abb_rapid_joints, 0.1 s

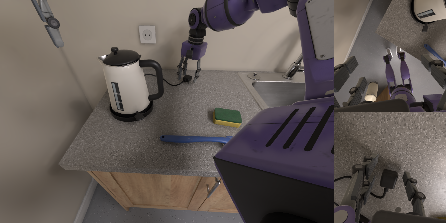R joints -14 128 15 72 134 -64 66, 570 -558 39, 6 1 -100, -97 -23 -7, 64. L joints 154 56 -81 95 -54 101 -104, 488 -12 307, 0 0 -100, 0 -100 0, 128. Torso joints 367. Camera 182 -55 385, 53 -48 -69, -67 -74 0
T_ROB_R: MoveAbsJ [-14.4,128.2,14.7,72.1,133.6,-64.3,65.8], vmax, fine, tool0;
T_ROB_R: g_MoveTo 64.4;
T_ROB_L: MoveAbsJ [154.0,55.8,-81.2,95.5,-54.3,100.9,-103.6], vmax, fine, tool0;
T_ROB_L: g_MoveTo 128.0;
Set_torso [367.4];

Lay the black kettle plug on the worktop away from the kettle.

T_ROB_R: MoveAbsJ [-15.2,128.1,14.9,72.4,133.7,-63.4,65.8], vmax, fine, tool0;
